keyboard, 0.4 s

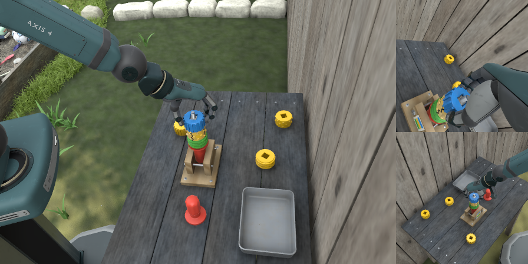R -78 556 583, 0 100 0, 97 0 24, 48, tips 15 14 124, 21 76 125, 3 77 125. Camera 1533, -9 72 69, 99 12 0

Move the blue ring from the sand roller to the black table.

> d2 r66 w4 q1 x15
